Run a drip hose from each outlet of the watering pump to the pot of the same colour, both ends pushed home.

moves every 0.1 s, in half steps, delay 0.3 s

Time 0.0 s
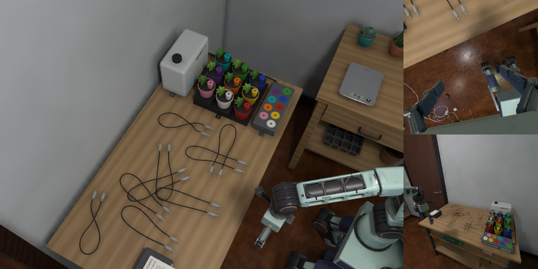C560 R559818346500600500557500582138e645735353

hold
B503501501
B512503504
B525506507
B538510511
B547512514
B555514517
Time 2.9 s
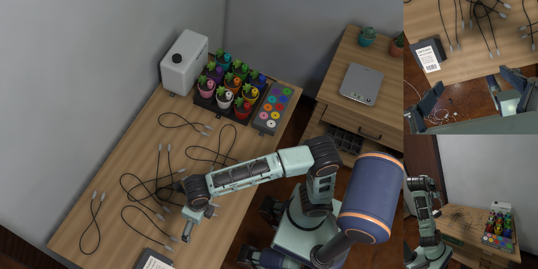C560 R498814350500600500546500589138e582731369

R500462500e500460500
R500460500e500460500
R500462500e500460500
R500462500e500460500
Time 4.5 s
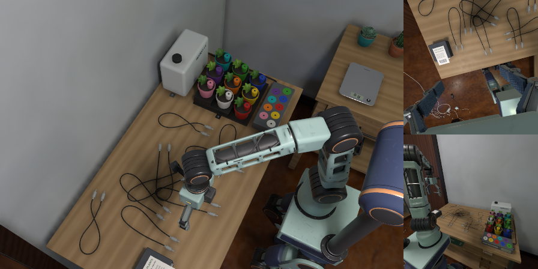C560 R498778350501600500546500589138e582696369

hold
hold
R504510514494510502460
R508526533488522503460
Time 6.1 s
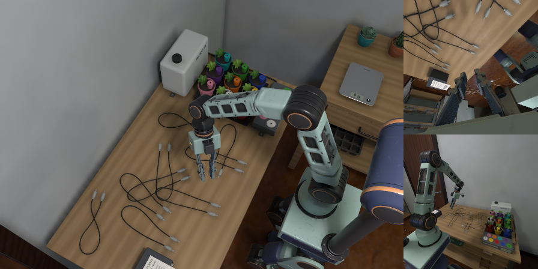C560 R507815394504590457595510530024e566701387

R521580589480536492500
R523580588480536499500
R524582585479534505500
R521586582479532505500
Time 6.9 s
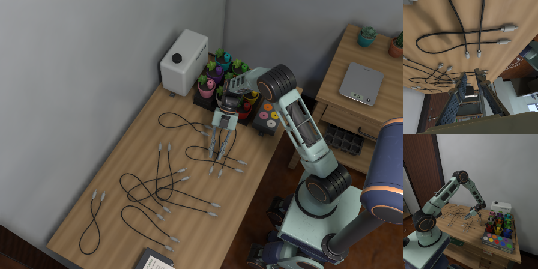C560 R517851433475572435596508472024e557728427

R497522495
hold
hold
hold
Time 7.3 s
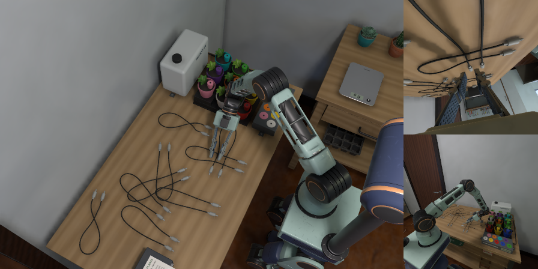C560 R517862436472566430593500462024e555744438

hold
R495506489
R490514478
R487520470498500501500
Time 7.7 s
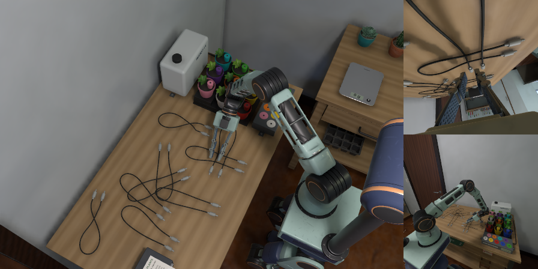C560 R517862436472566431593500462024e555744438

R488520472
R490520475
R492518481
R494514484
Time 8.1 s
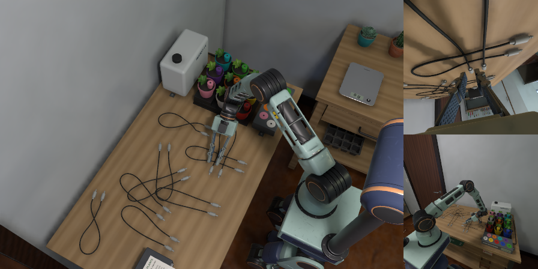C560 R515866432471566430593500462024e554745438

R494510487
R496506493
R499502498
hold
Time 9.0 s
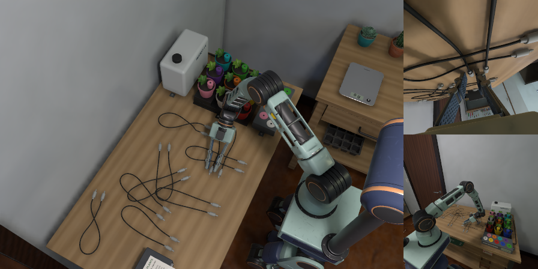C560 R513870427471566430593500462022e552747437

hold
hold
hold
hold
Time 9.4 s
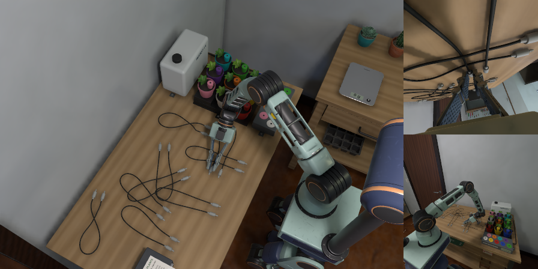C560 R513870427471566430593500462013e552747437

hold
R499472503505496504500
R496442508512490511500e508444473
R492414517523478520500
R487400528531470528500
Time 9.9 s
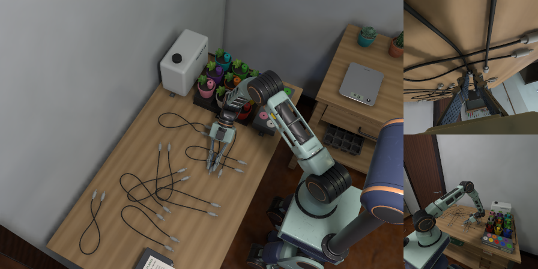C560 R513870427471566430593500462012e552747437

R486394536534464533500
R484396537534462533500
R484398537534460530500
R485402534535458527500
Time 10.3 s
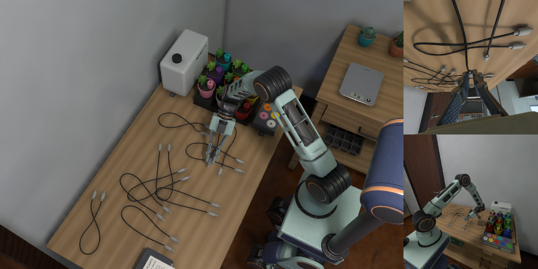C560 R512853431471572437596518477012e556731429

R485400534537458526500
R485398534537458523500
R485396532535458520500
R485392532534456518500
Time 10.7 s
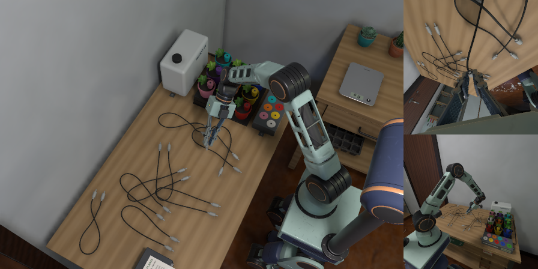C560 R508831438470581450590541513012e564716419

R486388529533458517500
R486386526532458515500
R488382522535458513500
R490380521539458512500
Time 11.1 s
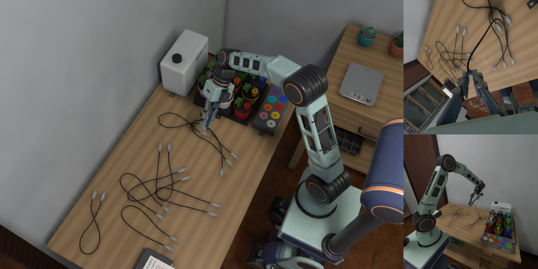C560 R505808446471589464572545552012e571706408

R492378517541460511500
R492374517541460511500
R491378516536460507500
R491380516532460505500
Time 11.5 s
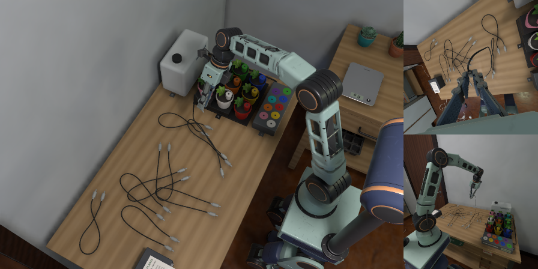C560 R503783451471594479547533582012e578700399

R493404514524470500500
R495430511517478501500
R496468505510488501500
hold
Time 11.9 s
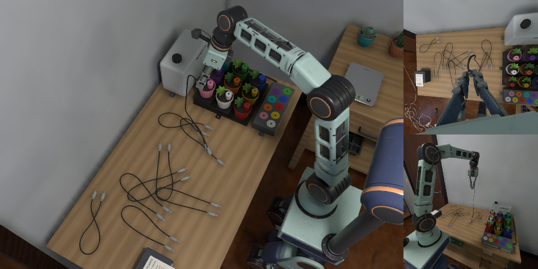C560 R502756454470595497518509598012e582697392

R498500501
hold
hold
hold
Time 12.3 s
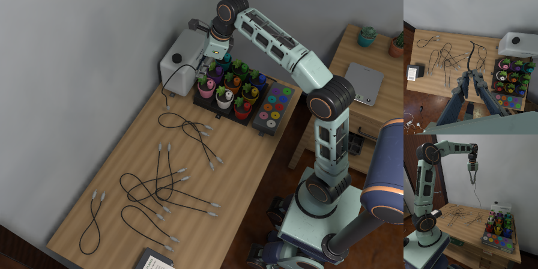C560 R501747456470595503507500600012e582697392

hold
hold
hold
hold
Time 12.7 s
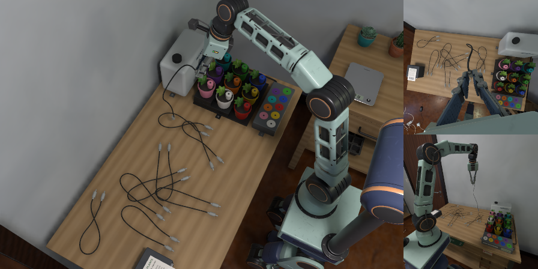C560 R501747456470595502508500600012e582697392

hold
hold
hold
hold
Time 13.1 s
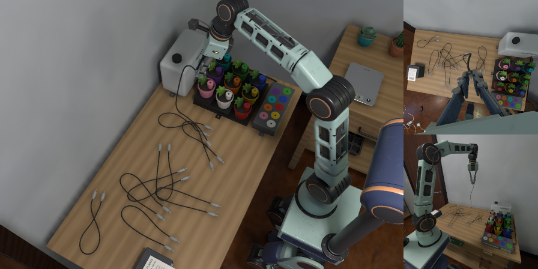C560 R501747456470595502508500600012e582697392

hold
hold
hold
hold
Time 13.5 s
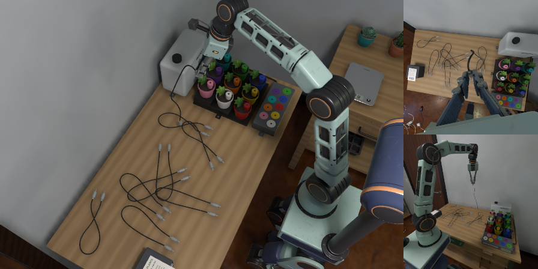C560 R501747456470595502508500600012e582697392

hold
hold
hold
hold
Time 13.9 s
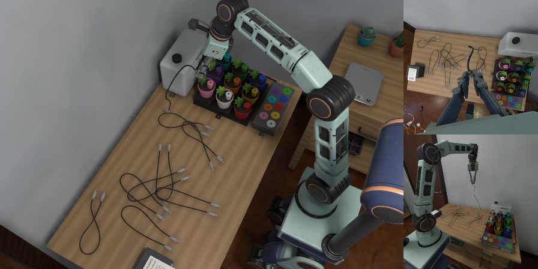C560 R501747456470595502508500600012e582697392

hold
hold
hold
hold
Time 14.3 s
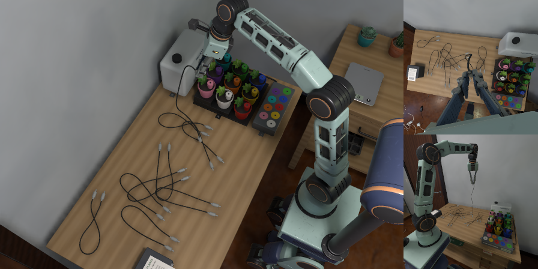C560 R501747456470595502508500600012e582697392

hold
hold
hold
hold
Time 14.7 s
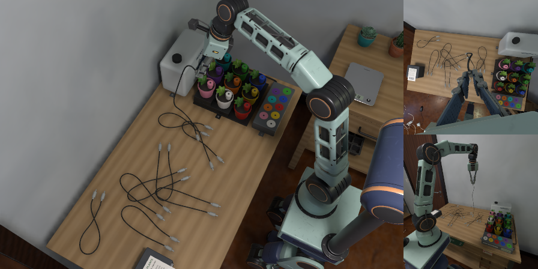C560 R501747456470595502508500600012e582697392

hold
hold
hold
hold
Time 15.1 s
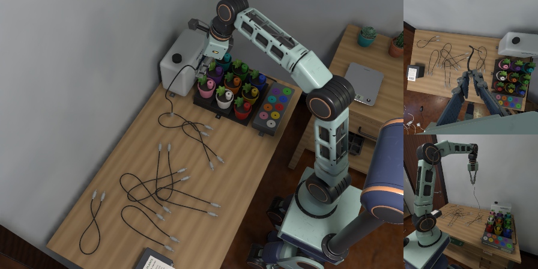C560 R501747456470595502508500600012e582697392

hold
hold
hold
hold
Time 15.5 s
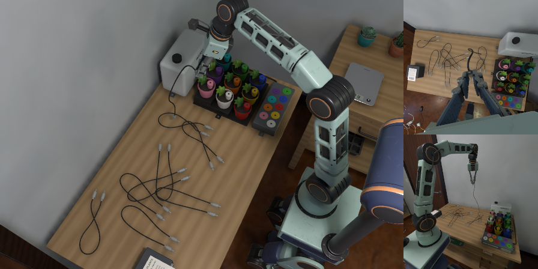C560 R501747456470595502508500600012e582697392

hold
hold
hold
hold
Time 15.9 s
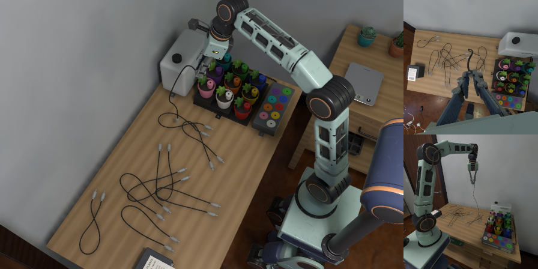C560 R501747456470595502508500600012e582697392

hold
hold
hold
hold
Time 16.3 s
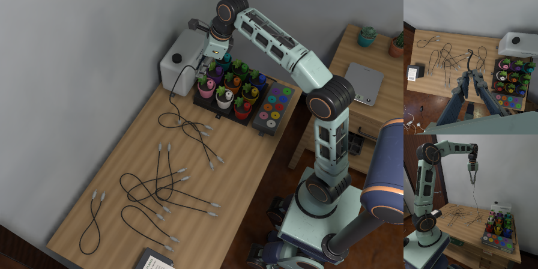C560 R501747456470595502508500600012e582697392

hold
hold
hold
hold
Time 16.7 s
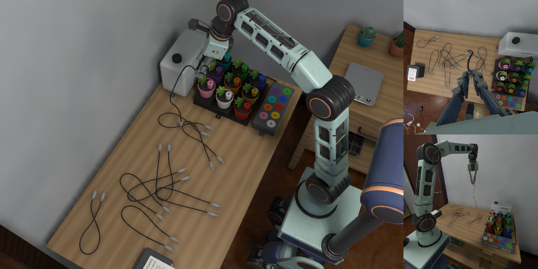C560 R501747456470595502508500600012e582697392

hold
hold
hold
hold
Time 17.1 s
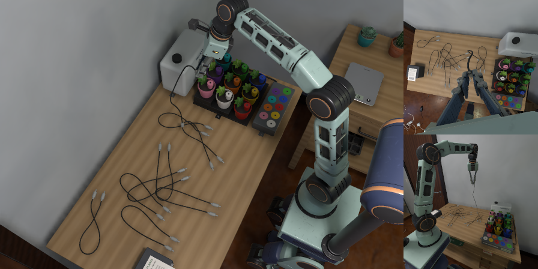C560 R501747456470595502508500600012e582697392

hold
hold
hold
hold
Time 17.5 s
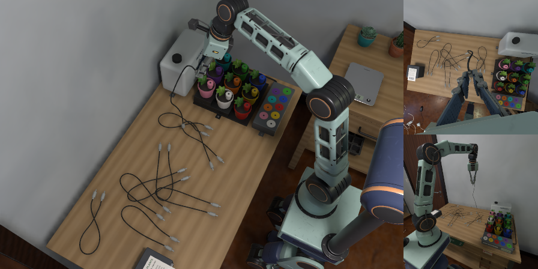C560 R501747456470595502508500600012e582697392

hold
hold
hold
hold
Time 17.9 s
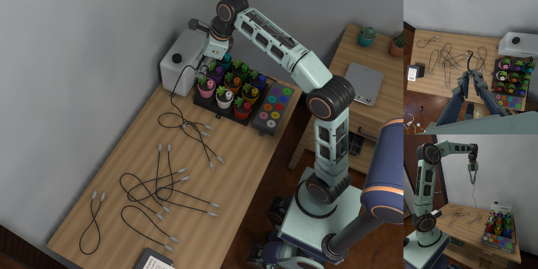C560 R501747456470595502508500600012e582697392

hold
hold
hold
hold
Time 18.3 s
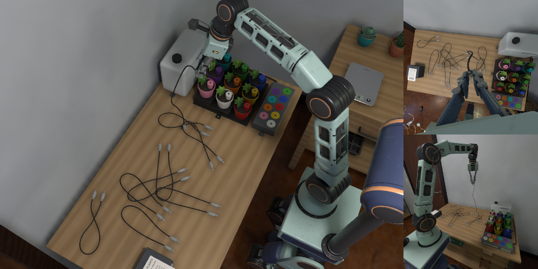C560 R501747456470595502508500600012e582697392

hold
hold
hold
hold
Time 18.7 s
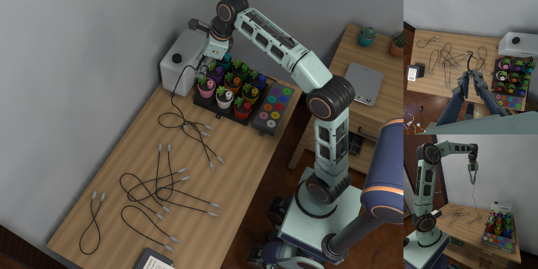C560 R501747456470595502508500600012e582697392

hold
hold
hold
hold
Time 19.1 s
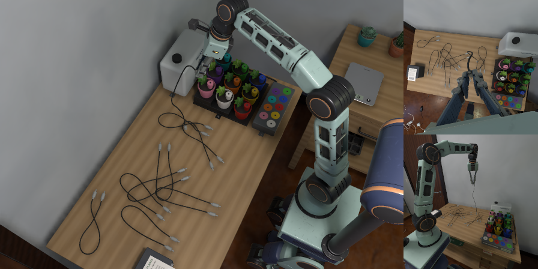C560 R501747456470595502508500600012e582697392

hold
hold
R516524499501498504500
R536550500498496508500
R568572500492496510500
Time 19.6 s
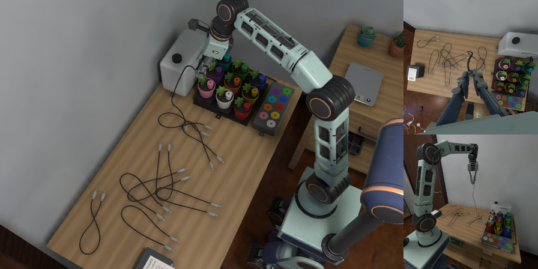C560 R501747456470595502508500600012e582697392

R593576498481496508500
R615540495464498500500
R626498497450498490500
R622508510450498490500
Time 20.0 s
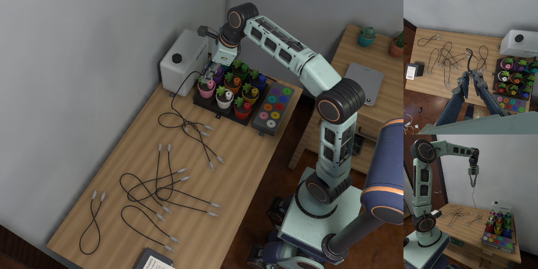C560 R508756456465594500505502600012e588695388

R615544524457498497500
R594580536476500507500
R577604547496502512500
R571608559513502515500
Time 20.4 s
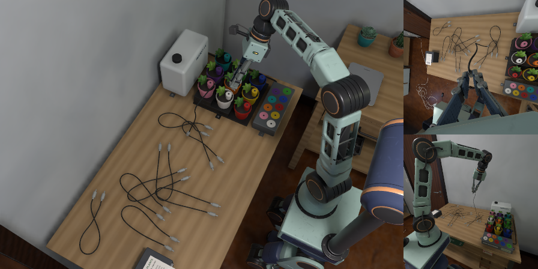C560 R531761455466591475505528596012e590696394

R572600567522500519500
R575590575524500518500
R579586582522500514500
R578582585516500509500
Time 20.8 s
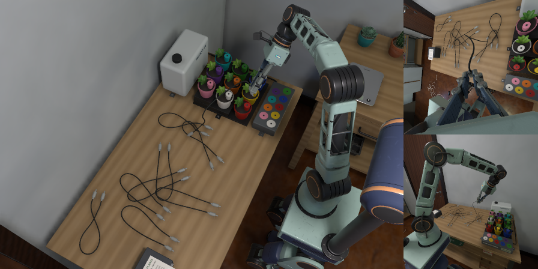C560 R552782465458584465502539592012e592700406

R580580586510500508500
R580580586510500508500
R582582587513502508500
R581580585518502509500
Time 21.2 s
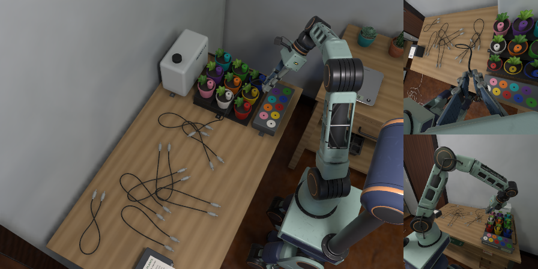C560 R569801482448582477498526597012e597706419

R582580582525500512500
R583582581526500514500
R580582579525502512500
R563578566517502508500e547584545
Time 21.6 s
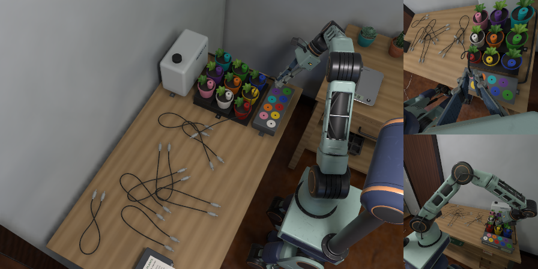C560 R586818500442580484496517598012e607721437

R545572549
R523558528503500501500
R509546513501500502500
R501526504
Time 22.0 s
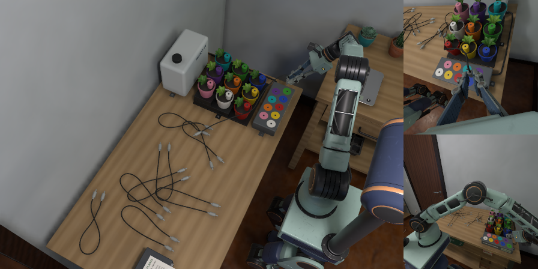C560 R603836516436576496495501600012e620739448

hold
hold
hold
hold
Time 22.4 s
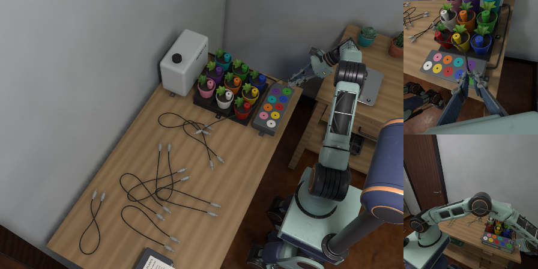C560 R607846519435576496495500600012e623749452

R500502500
R502508499
R502518499
R502522499498500501500
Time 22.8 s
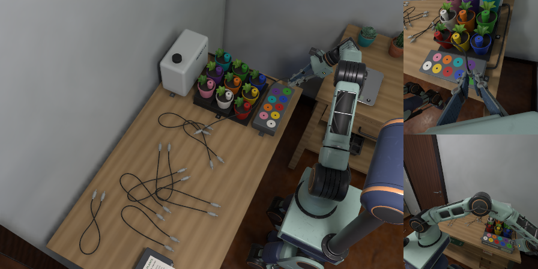C560 R607846520435576497495500600012e623749452

R502524499
R500522500
R500518500
R500516500
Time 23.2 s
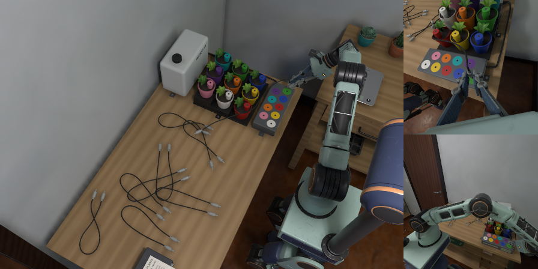C560 R607849519435576496495501600012e624751453

R500516500
R500520500501500497500
R503528498498500494500
R505540497
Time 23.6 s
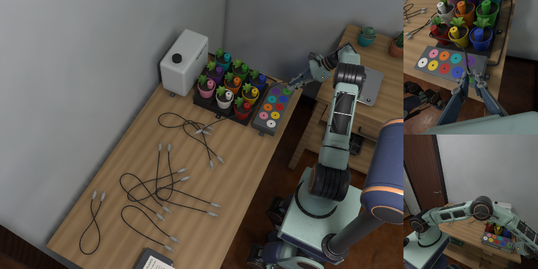C560 R607853519435576496495501600012e624754453

R507548496497500492500
R507552496
R504552495
R502542496496502491500
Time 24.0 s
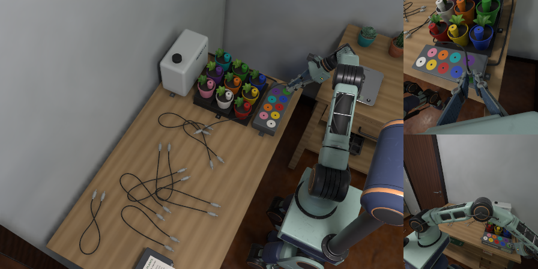C560 R606855519435576496495501600012e624756454

R502536496496502491500
R502516499498500497500
R500496500500500500500
R498492501500500500500
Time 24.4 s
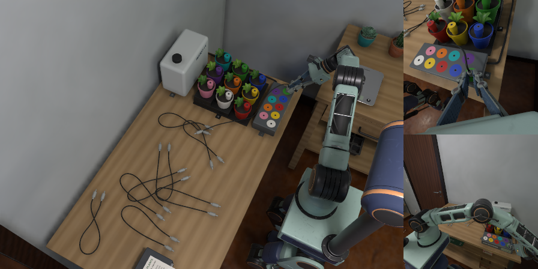C560 R607857519435576496495500600012e624757454

R498490501
hold
hold
R500496500501500502512
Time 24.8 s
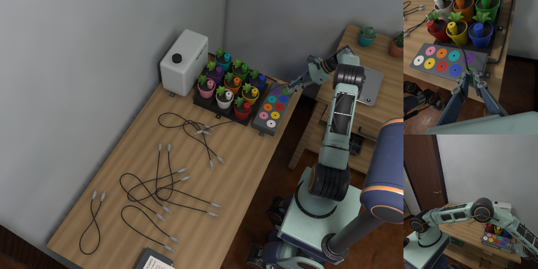C560 R607857519435576496495501600012e625755454

R500498500
R502502499
R504504499498500501500
R514480500496504501500
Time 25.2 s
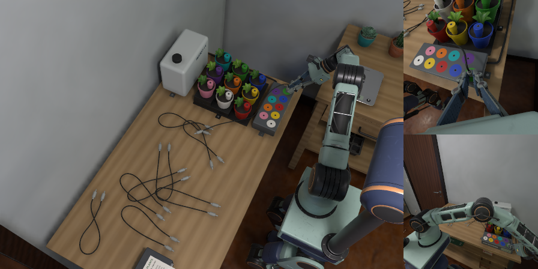C560 R607857519435576496495501600014e624755454

R527452501491508497500
R531420499481518496500
R522398497471528496500e487454485
R504392492465536495500e476446485
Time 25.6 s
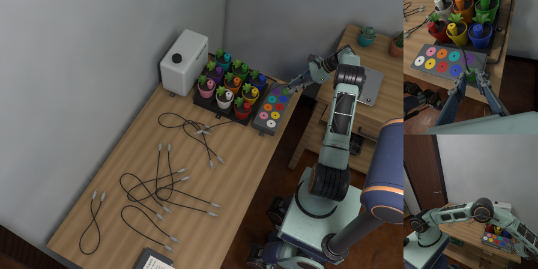C560 R608855519434575496497502600024e625755454

R482398491461540495500
R459422482458542495500
R442444474457544493500
R424466466457542493500
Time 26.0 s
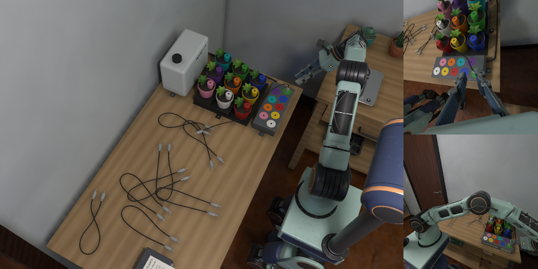C560 R612835519436577494516521596024e623745450

R418480464458542492500
R411492461458544492500
R409500458460542491500
R403506456460542491500
